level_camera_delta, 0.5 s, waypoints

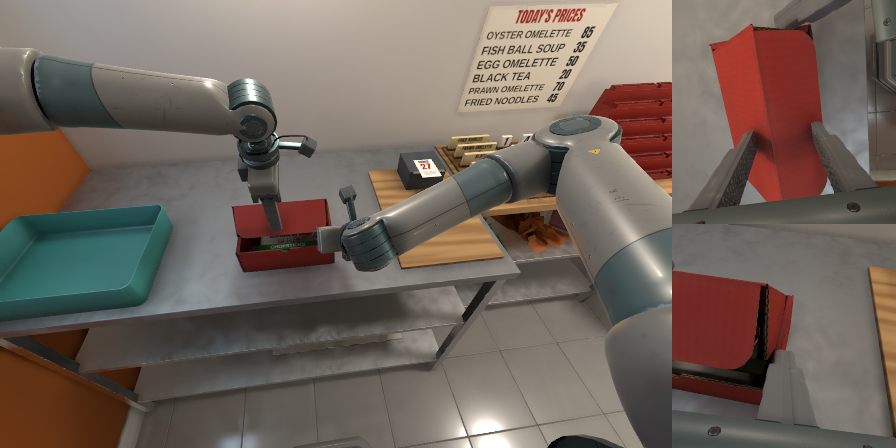R -1 516 473, -20 67 72, 98 8 20, 0. L -136 444 466, -3 98 19, 13 19 -97, 66. Base. Head -7 46. Camera 1430, 0 72 69, 100 0 0

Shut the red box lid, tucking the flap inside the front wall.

R501508500498500499501 L499534510512500502499 B500500500
